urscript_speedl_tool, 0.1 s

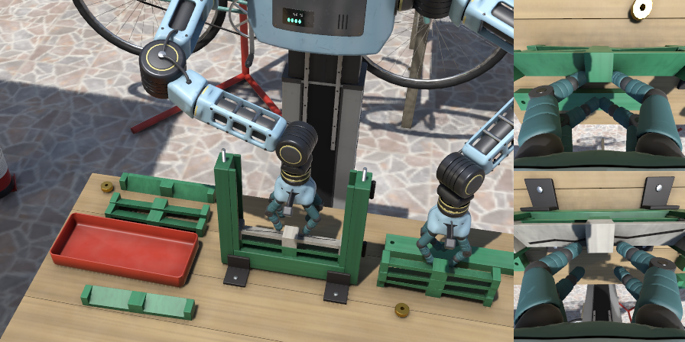R 62 1105 990, 0 100 0, -98 0 21, 42, tips 19 -29 131, 19 29 131, -19 28 131, -19 -29 131. L 368 1137 923, -1 100 -5, -97 1 22, 25, tips 19 20 130, 19 -21 131, -19 -5 126, -19 5 126. Base. Camera 1987, -1 69 72, 100 2 0

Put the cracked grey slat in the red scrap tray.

speedl(in_tool([0.000, 0.000, 0.000, 0.00, 0.00, 0.00]), a=5) # right
rq_move(172) # right
set_thumb([0.000, 0.054, 0.000]) # right
set_index([0.000, -0.065, 0.004]) # right
set_middle([0.000, -0.053, 0.002]) # right
set_ring([0.000, 0.061, 0.000]) # right
speedl(in_tool([0.000, 0.000, 0.000, 0.00, 0.00, 0.00]), a=5) # left
rq_move(231) # left
set_thumb([0.001, 0.055, 0.030]) # left
set_index([0.000, -0.080, 0.060]) # left
set_middle([0.000, -0.034, 0.034]) # left
set_ring([0.000, 0.034, 0.033]) # left
set_base([0.000, 0.000, 0.00])
